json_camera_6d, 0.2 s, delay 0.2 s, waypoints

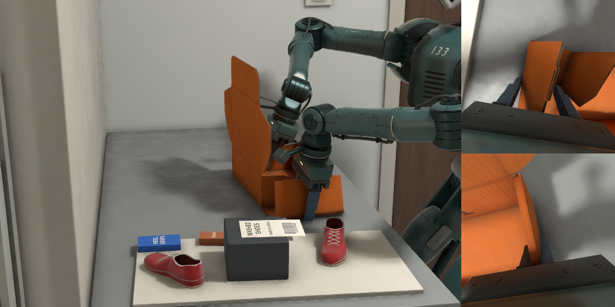R 88 26 1861, -38 91 17, -26 -28 93, 9. L 161 117 1575, -13 90 41, -25 -43 87, 64. Base. Camera 600, -1 -96 -30
{"right": {"position": [0.088, 0.026, 1.861], "rotation": [-0.889, -0.310, -0.338, -0.255, -0.277, 0.926], "gripper": 0.009}, "left": {"position": [0.161, 0.117, 1.575], "rotation": [-0.960, -0.007, -0.280, -0.250, -0.430, 0.868], "gripper": 0.064}, "base": [0.000, 0.000, 0.000]}

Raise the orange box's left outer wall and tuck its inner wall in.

{"right": {"position": [0.088, 0.029, 1.862], "rotation": [-0.888, -0.318, -0.332, -0.249, -0.275, 0.929], "gripper": 0.007}, "left": {"position": [0.156, 0.074, 1.585], "rotation": [-0.954, 0.005, -0.300, -0.236, -0.631, 0.739], "gripper": 0.091}, "base": [0.000, 0.000, 0.000]}
